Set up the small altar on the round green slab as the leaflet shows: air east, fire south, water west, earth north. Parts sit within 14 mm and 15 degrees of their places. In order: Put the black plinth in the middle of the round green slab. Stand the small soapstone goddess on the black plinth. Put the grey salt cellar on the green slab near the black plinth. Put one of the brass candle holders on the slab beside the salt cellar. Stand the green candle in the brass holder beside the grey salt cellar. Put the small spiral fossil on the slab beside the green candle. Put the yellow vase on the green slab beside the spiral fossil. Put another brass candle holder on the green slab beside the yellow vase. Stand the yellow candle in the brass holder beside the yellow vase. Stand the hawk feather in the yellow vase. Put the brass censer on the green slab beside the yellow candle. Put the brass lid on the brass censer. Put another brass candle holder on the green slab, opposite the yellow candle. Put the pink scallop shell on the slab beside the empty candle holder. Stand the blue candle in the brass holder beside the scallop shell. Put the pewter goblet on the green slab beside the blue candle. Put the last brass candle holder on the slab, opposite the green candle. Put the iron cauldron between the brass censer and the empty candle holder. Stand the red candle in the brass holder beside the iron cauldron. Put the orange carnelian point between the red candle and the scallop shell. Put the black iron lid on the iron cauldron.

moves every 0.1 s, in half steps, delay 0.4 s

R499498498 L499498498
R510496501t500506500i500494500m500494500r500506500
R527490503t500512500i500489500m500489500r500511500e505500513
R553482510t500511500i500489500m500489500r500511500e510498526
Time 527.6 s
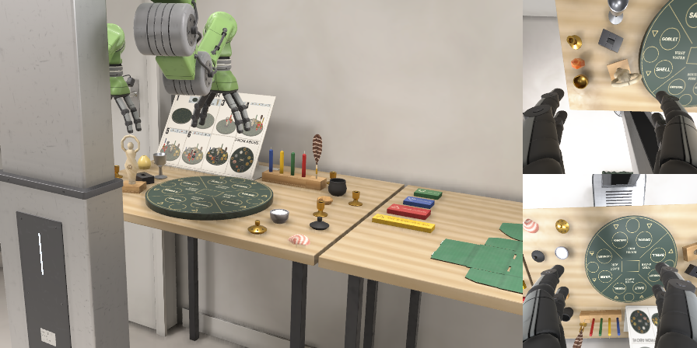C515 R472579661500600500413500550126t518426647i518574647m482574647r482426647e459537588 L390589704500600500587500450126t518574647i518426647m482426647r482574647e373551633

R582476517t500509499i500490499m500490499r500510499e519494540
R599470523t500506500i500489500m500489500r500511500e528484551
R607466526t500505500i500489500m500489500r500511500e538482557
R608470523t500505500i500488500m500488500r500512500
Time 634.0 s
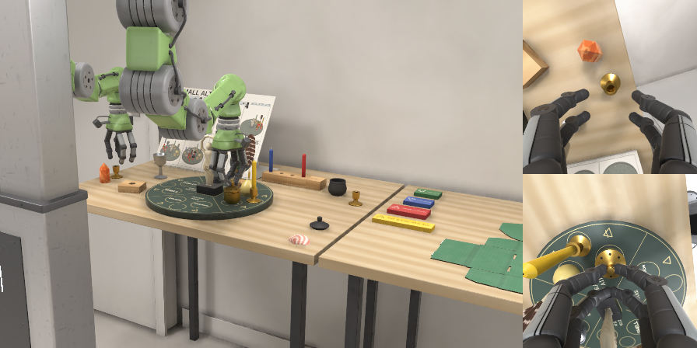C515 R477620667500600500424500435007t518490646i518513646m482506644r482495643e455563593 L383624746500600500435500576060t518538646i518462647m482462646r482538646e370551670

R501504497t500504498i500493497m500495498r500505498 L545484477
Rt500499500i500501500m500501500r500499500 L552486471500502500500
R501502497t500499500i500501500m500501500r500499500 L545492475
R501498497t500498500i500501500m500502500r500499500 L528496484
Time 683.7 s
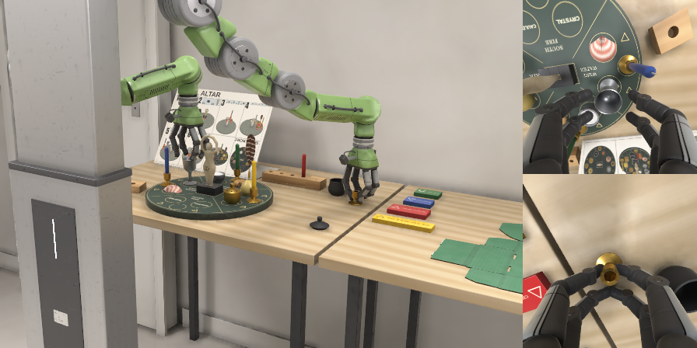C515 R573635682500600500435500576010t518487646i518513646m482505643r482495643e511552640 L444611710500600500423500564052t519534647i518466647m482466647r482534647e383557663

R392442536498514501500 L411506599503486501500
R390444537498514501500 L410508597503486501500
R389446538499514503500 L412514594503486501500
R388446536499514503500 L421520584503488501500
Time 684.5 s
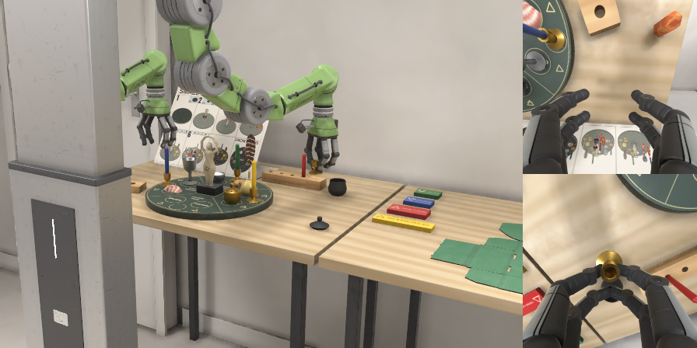C515 R542614693501600501447500585010t518488646i518513646m482505643r482495643e488562637 L412611746500600499413501549060t519538647i518462647m482462647r482538647e381558676

R382454517499512503500
R380458514499512503500 L501498497
R380460509498512501500
R377462504498512501500
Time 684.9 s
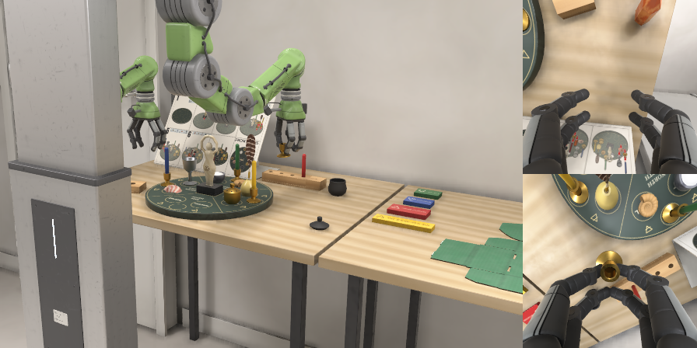C515 R518603700501600501456500590010t518488646i518513646m482505643r482495643e478562636 L403616755500600499410501544060t519538647i518462647m482462647r482538647e381559682

R375464498499512503500
R377468492499510503500
R377474483499508503500
R376482474499506503500i500476488m500484492r500516492
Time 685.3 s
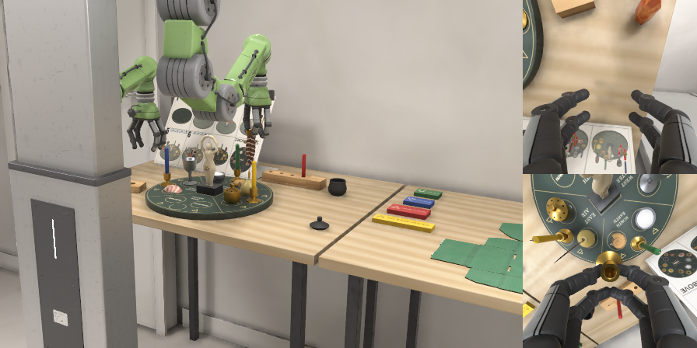C515 R490593703501600501465500594010t518488646i518513646m482505643r482495643e466558634 L403616755500600500410500545060t519538647i518462647m482462647r482538647e381559681

R381496458499500503500
R393512442498494501500e479494445 Le501502502
R418536422498486501500e492510427
R447558408499480503500e505524413
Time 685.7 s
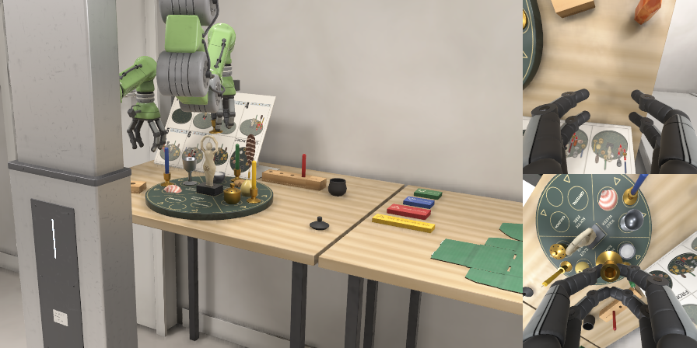C515 R467587702501600501471500596010t518488646i518513646m482505643r482495643e460553630 L403616755500600500410500545060t519538647i518462647m482462647r482538647e381559681

R477574401499474503500 Le501496502
R498578401498472501500
R509584404498470501500
R511586407498472501500
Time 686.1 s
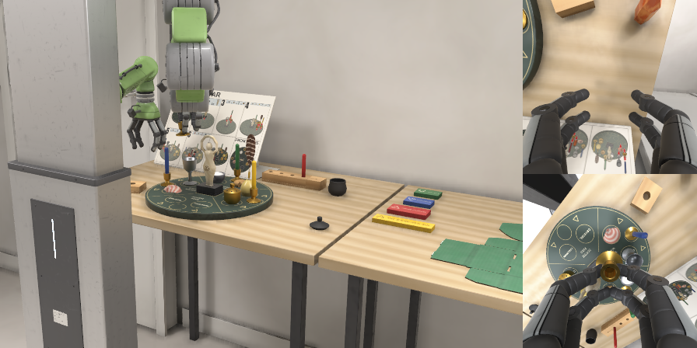C515 R445589691501600501467500594010t518488646i518513646m482505643r482495643e456552618 L403616755500600500410500545060t519538647i518462647m482462647r482538647e381559681

R511586416498474501500
R510584426498478501500
R506576453498486501500
R502564478500494500500
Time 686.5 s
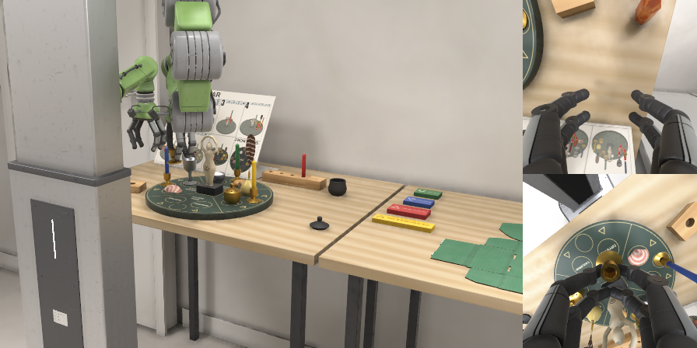C515 R443606670501600501449500586010t518488646i518513646m482505643r482495643e460561597 L403616755500600500410500545060t519538647i518462647m482462647r482538647e381559681

R499546494
R501530497
R499514498
hold
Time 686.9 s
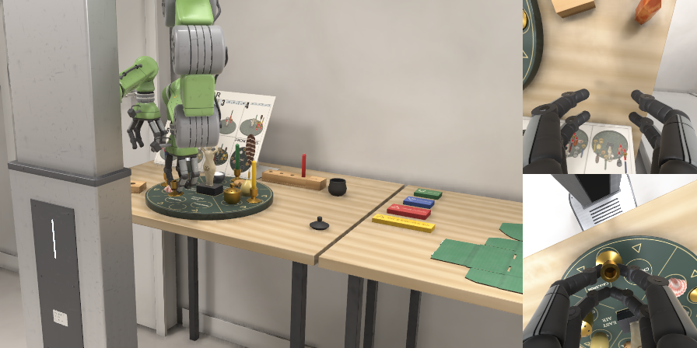C515 R445625655500600500436500577010t518488646i518513646m482505643r482495643e464566581 L404616755500600500410500545060t519538647i518462647m482462647r482538647e381559682

hold
hold
hold
R501502497t500509497i500487495m500492496r500508496
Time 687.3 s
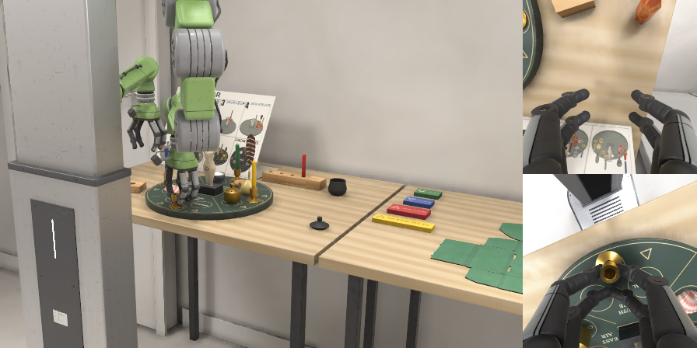C515 R445631655500600500436500576010t518487646i518513645m482505643r482495643e464567580 L404616755500600500410500545060t519538647i518462647m482462647r482538647e381559682

R501504497t500501500i500499500m500499500r500501500
Rt500499500i500501500m500501500r500499500
R498502496t500499499i500502500m500501500r500499500
R498498496t500499499i500503500m500502499r500498499
R501492497t500498500i500503501m500502500r500498500
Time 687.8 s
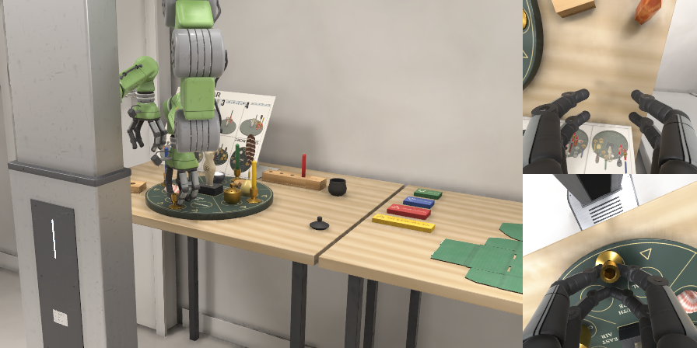C515 R446631655500600500436500576010t518487646i518513645m482506643r482494643e464567580 L404616755500600500410500545060t519538647i518462647m482462647r482538647e381559682

R499472498t500491500i500510501m500512502r500488502
R499454498t500483500i500517500m500519503r500481503
R500444500t500481500i500521500m500523502r500477502
R498442505500504500500t500483500i500519500m500523501r500477501
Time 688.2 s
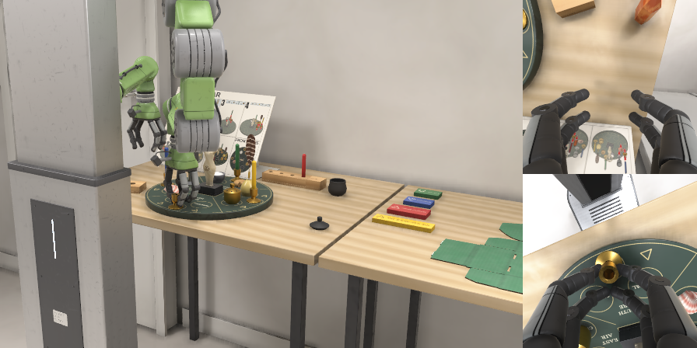C515 R445631655500600500436500576016t518484646i518516645m482508643r482492643e464567580 L404616755500600500410500545060t519538647i518462647m482462647r482538647e381559682

R495440528500516500500t500489501m500518501r500482501e491504537 Le500498500
R492436552500528500500t500494500
R489426576499540498500t500498500
R487416589499548498500
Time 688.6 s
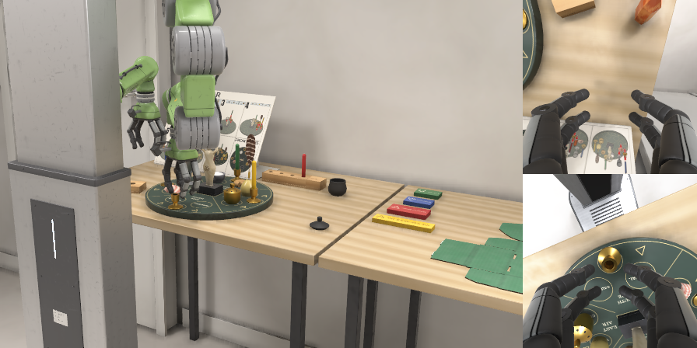C515 R445623655500600500436500576047t518468646i518531646m482525646r482475646e464565580 L404616755500600500410500545060t519538647i518462647m482462647r482538647e381559682

R488412595500548500500e475450605 Le500502500
R496412596500546500500
R513416595500542500500
R534426591503532501500
